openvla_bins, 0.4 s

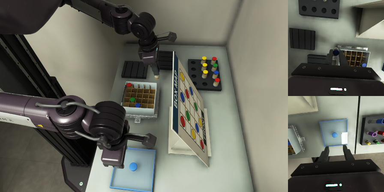R -65 174 579, 5 59 81, -11 81 -58, 46. L 50 -106 809, 25 59 77, -11 81 -58, 19. Base. Camera 708, -5 -59 -80

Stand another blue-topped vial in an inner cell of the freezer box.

128 128 128 128 128 128 106 70 155 113 128 128 128 34 128 128 128
